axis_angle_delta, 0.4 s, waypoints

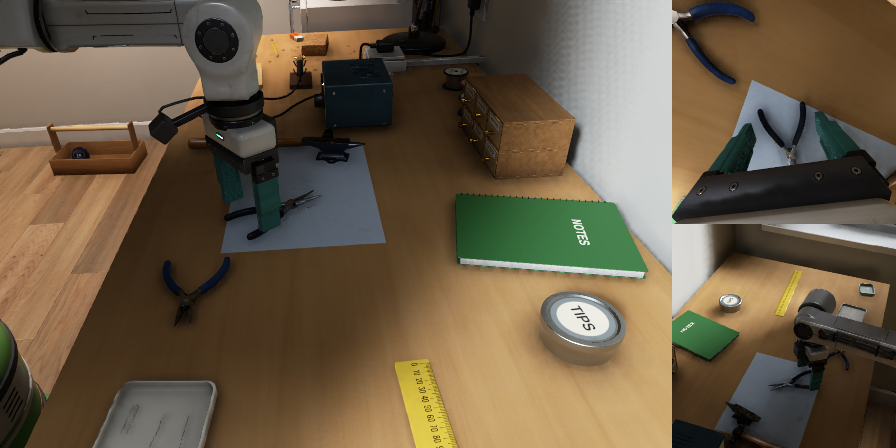R 365 456 30, 0 0 -100, -99 16 0, 83. Camera 854 96 397, -56 61 -56, 75 66 -3

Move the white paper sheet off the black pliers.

position: 0.0 -0.1 -2.1
